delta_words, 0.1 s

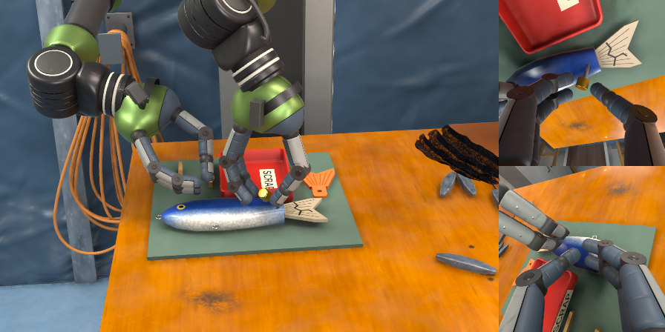R -79 447 833, 60 57 -56, -80 39 -47, 3, tips 0 -11 145, 12 9 147, -12 10 147. L 5 458 805, -7 99 -8, 92 3 -39, 20, tips 0 19 145, 12 -18 147, -12 -18 147. Camera 516, -1 46 89, 100 3 0

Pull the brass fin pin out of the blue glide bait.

R right 0 close 1t500500500i500500500m500500500 L right 0 close 10t500496500i500504500m500504500
